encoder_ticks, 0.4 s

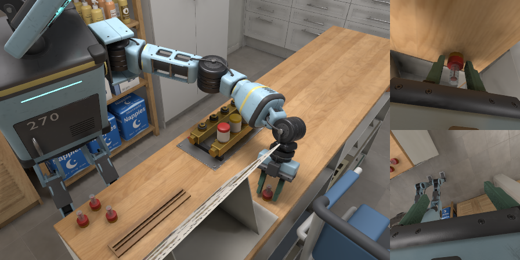R joints 39 132 6 117 -42 92 -157, 307 -394 345, 0 0 -100, 0 -100 0, 110. L joints 105 42 -91 42 -67 75 105, 649 400 21, 12 -37 -92, 95 33 0, 40. Torso joints 440. Base. Camera 989 -93 763, -62 43 -65, 59 80 -3
2496,3555,2114,3374,1566,3092,262,110,3244,2521,1007,2530,1289,2898,3244,40,440,0,0,2048

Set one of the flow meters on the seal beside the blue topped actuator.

2496,3555,2114,3374,1566,3092,262,110,3243,2520,1007,2527,1289,2897,3242,0,440,0,0,2048
